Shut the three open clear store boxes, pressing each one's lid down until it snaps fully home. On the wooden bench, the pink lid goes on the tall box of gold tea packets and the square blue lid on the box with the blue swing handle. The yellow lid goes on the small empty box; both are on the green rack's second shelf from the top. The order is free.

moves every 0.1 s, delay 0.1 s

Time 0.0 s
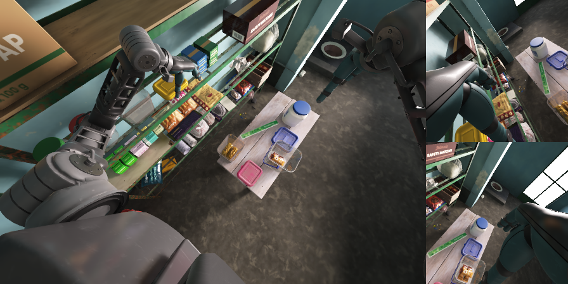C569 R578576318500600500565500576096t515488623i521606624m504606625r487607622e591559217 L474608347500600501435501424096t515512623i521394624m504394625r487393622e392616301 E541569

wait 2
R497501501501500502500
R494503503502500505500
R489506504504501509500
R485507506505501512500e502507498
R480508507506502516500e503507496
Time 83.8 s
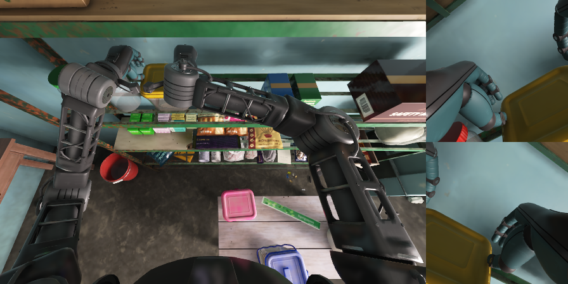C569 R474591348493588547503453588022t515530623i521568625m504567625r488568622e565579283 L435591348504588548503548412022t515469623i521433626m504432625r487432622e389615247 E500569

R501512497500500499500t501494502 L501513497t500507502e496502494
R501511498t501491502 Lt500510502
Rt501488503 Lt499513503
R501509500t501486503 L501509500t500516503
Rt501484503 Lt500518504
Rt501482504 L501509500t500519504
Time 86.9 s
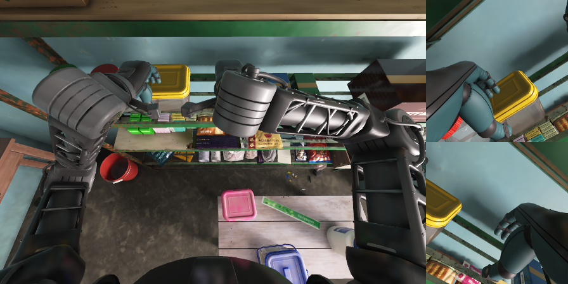C569 R507580315500596528500472596060t515509625i521584625m504584626r487585622e593571277 L459579314500596528501528404060t515491624i521416626m504416625r487415621e396604262 E500569

R532493486495500500500e532486481 L531492488495500500500e499450520
R522495491e522488485 L521495492496500499500e501466512
R512496496498500500500e512491491 L512498495e500482505
R505499498 L505499498
hold
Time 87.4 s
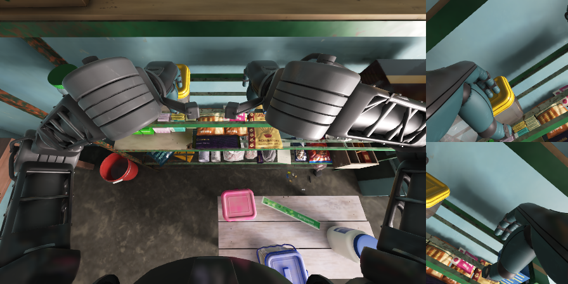C569 R522576308500598522499478598060t515509625i521584625m504584626r487585622e609564268 L474576308500598521501521402060t515491624i521416626m504416625r487415621e398584272 E500569

hold
hold
hold
hold
hold
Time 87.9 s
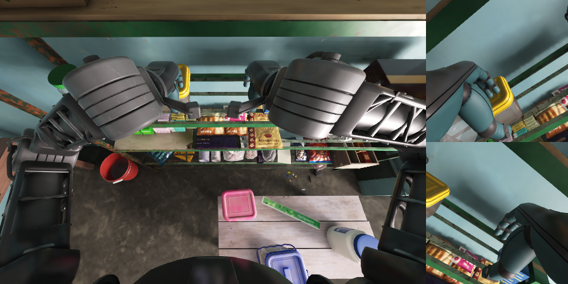C569 R522576308500598521499479598060t515509625i521584625m504584626r487585622e609564268 L474576308500598521501521402060t515491624i521416626m504416625r487415621e398583272 E500569

hold
hold
hold
hold
hold
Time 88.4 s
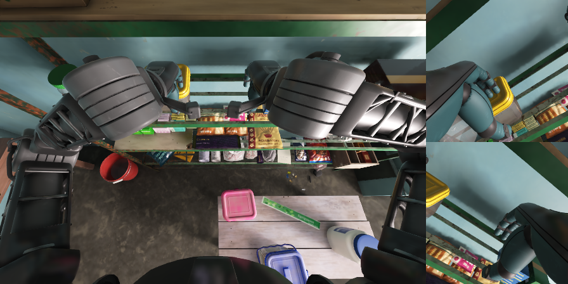C569 R522576308500598521499479598060t515509625i521584625m504584626r487585622e609564268 L474576308500598521501521402060t515491624i521416626m504416625r487415621e398583272 E500569

done
